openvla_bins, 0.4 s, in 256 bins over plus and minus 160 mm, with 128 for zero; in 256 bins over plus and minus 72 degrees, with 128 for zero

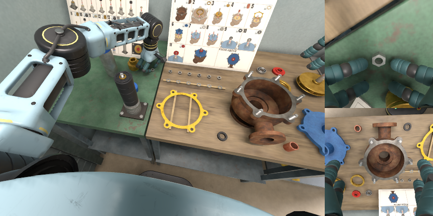R 365 -89 254, 0 53 85, -98 -18 11, 112, tips 19 -66 131, 19 66 131, -19 66 131, -19 -66 131. L -66 -202 677, -11 45 88, -65 64 -41, 27, tips 18 22 109, 19 -21 109, -19 -21 109, -19 21 109. Base. Camera 1289, 0 -53 -85

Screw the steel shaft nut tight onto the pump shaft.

128 128 128 128 128 128 255 128 128 128 128 128 128 128 128 128 128 128 128 128 128 128 128 128 128 39 128 124 128 128 132 128 128 133 128 128 124 128 128 128 128
